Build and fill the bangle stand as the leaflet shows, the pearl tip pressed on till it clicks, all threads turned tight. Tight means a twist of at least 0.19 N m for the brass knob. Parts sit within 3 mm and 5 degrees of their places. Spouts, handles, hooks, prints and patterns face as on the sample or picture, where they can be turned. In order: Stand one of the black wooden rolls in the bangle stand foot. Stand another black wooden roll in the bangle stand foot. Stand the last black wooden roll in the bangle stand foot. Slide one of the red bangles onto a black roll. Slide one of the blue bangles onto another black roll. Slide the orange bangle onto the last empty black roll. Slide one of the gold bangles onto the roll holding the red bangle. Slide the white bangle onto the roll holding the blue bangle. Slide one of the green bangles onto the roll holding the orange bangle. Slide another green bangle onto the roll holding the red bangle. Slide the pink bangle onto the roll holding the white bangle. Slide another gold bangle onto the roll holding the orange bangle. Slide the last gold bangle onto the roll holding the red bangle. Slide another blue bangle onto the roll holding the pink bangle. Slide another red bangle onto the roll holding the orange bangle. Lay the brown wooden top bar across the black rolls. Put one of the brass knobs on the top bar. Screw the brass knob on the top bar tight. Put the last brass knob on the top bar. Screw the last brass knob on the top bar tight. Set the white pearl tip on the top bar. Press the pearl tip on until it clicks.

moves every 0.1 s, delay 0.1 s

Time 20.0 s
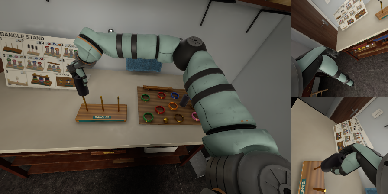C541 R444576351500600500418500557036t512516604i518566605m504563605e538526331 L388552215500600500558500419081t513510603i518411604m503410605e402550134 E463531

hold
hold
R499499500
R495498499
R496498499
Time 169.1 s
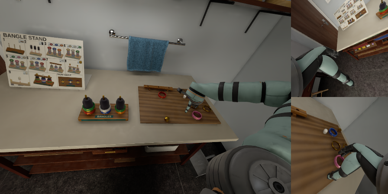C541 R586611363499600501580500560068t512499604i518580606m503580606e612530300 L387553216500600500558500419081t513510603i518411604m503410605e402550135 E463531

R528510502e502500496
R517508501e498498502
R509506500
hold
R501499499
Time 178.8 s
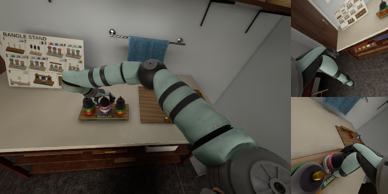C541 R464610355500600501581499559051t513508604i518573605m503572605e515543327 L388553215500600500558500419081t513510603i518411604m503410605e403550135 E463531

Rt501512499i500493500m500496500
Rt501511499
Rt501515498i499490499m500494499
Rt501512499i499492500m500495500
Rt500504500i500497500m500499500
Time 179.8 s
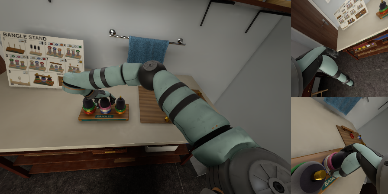C541 R465611355500600501581499559056t513506604i518575605m503575606e515544327 L388553215500600500558500419081t513510603i518411604m503410605e403550135 E463531

R502466500t500493500i500505500m500505500
R504459500i500502500
R516458502
R530460506
R541468509
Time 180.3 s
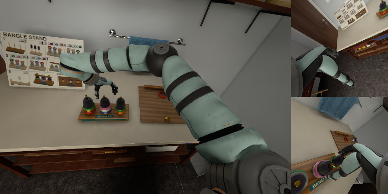C541 R469592356500600501581499559068t513499604i518579605m503580606e519531327 L388553215500600500558500419081t513510603i518411604m503410605e403550135 E463531

R548479510
R552490511e547493509
R553499511499500499500
R553505511
R553508511
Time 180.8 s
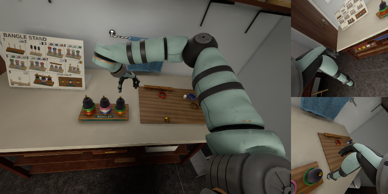C541 R495585362500600500581500559068t513499604i518579605m503580606e544523331 L387553215500600500558500419081t513510603i518411604m503410605e402550135 E463531

R553510511
R552511510
R552512510
R551513510
R551513510
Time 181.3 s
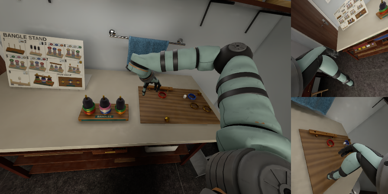C541 R524592368500600500581500559068t513499604i518579605m503580606e569525330 L387553216500600500558500419081t513510603i518411604m503410605e402550135 E463531

R551513511
R551513510
R551513510
R551512510
R551512510
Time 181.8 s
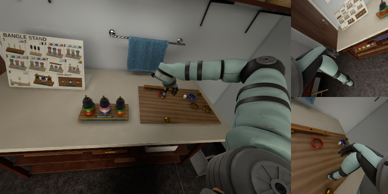C541 R552600374500600500581500559068t513499604i518579605m503580606e589528322 L387553216500600500558500419081t513510603i518411604m503410605e402550135 E463531

R551513510
R551513510
R550513510
R550513510
R548514509
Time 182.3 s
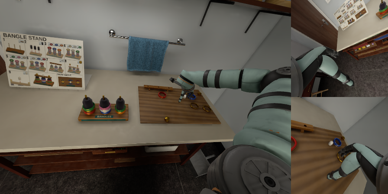C541 R580608380500600500581500559068t513499604i518579605m503580606e601530313 L387553216500600500558500419081t513510603i518411604m503410605e402550135 E463531

R546514509
R539513507
R531511505
R521510504
R513508502
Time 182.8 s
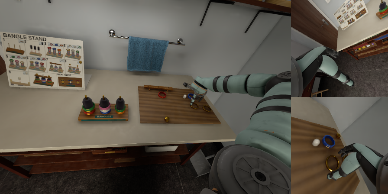C541 R601616384500600500581500559068t513499604i518579605m503580606e604531310 L387553216500600500558500419081t513510603i518411604m503410605e402550135 E463531

R506504500
hold
hold
hold
R500498500500499500500
hold
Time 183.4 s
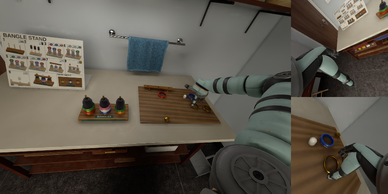C541 R604618384501600500581499559068t513499604i518579605m503580606e604532311 L387553216500600500558500419081t513510603i518411604m503410605e402550135 E463531

hold
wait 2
R499498498
hold
R499498499
hold
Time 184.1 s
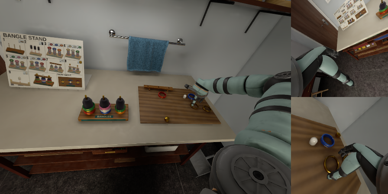C541 R603618384501600500580500559068t513499604i518579605m503580606e604532311 L387553216500600500558500419081t513510603i518411604m503410605e402550135 E463531

hold
hold
R501507499
R502515500
R502515500501500500500
R501512499
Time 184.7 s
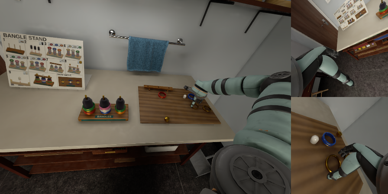C541 R604622385501600500580499560068t513499604i518579605m503580606e602533313 L387553216500600500558500419081t513510603i518411604m503410605e402550135 E463531

R501505499
hold
hold
hold
R500502499t500506500i500495500m500495500
Rt500510500
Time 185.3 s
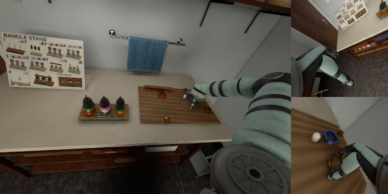C541 R604625385501600501580498559068t513499604i518579605m503580605e602535314 L387553216500600500558500419081t513510603i518411604m503410605e402550135 E463531

Rt500505500
Rt500506500i500495500m500490500
Rt500506500i500495500m500495500
Rt500507500m500495500
Rm500495500
Rt500507500m500495500
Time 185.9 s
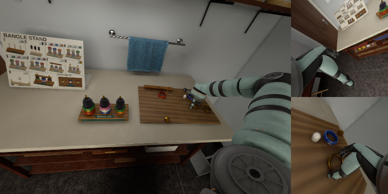C541 R604625385501600501580499560060t513502604i518572605m503577605e602535314 L387553216500600500558500419081t513510603i518411604m503410605e402550135 E463531

Rm500495500
Rm500495500
Rm500495501
hold
Rt500502501i500499500m500495500
hold
Rt500508501i500497500m500498500
Rt501516499i500490499m500498500
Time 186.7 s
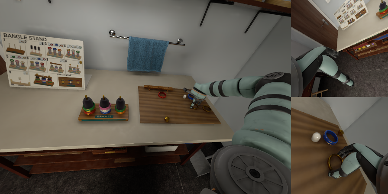C541 R604624385501600501580499559055t512505604i518572605m503572605e602535314 L387553216500600500558500419081t513510603i518411604m503410605e402550135 E463531

Rt501524497i499485499m500496500
R501502500500500499500t502525496i499485498m500495499
Rt502525496i499485498m500493499
Ri499484498
Rt502523497m501495500
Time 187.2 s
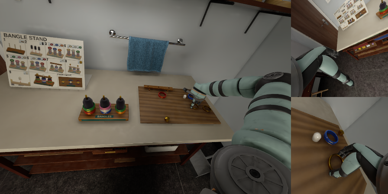C541 R604624385501600501580499560051t512507604i518570605m503572605e602535315 L387553216500600500558500419081t513510603i518411604m503410605e402550135 E463531

Rt502520498i500488499m501496500
Rt502516499i500490500m501498500
R502498499t501512500i500493500m500499500
R501491500t501510500i499494500m500500501
R495483499t501513499i499490499m500498500
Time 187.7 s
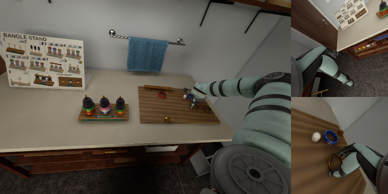C541 R604624385501600500580499560052t513507605i518571606m504572605e602534314 L387553216500600500558500419081t513510603i518411604m503410605e402550135 E463531

R486478495t501520497i499486498m500495499
R473477492t502524497i499483498m500493499
R462480490t502524496
R456482489
R453483489t502522497i500484498m500495499
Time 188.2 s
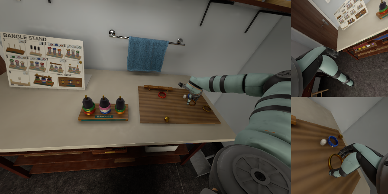C541 R590614382501600501580498559051t513508605i518571605m503572605e603531311 L387553216500600500558500419081t513510603i518411604m503410605e402550135 E463531

R452484489t501520497i500486498
R452485488t501518498i500487499e484497513
R452485488t501516498i499489499m500496499
R452484489t501514499i499491500m500497500
R452485488t501512499
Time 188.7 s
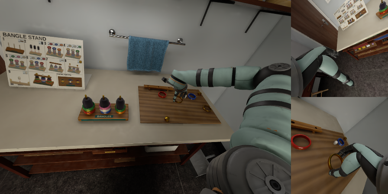C541 R564605375501600501580498559051t513508604i518571605m503572605e597530316 L387553216500600500558500419081t513510603i518411604m503410605e402550135 E463531

R453485488t501514499i499489499
R453485489t501519497i500485498m501494499
R452485488t501522497i500483498m501493499
R452485488
R453485488t501521497i499486498m500495499
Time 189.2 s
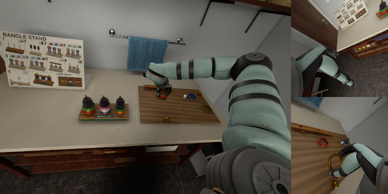C541 R537598369501600501580498559051t512508604i518571605m504572605e583528325 L387553215500600500558500419081t513510603i518411604m503410605e402550135 E463531

R453486488t501519498i499487499
R452486488t501518498i499488499m500496500
R452486489t501517498i499489499
R453487489t501516498i499488499
R453489488
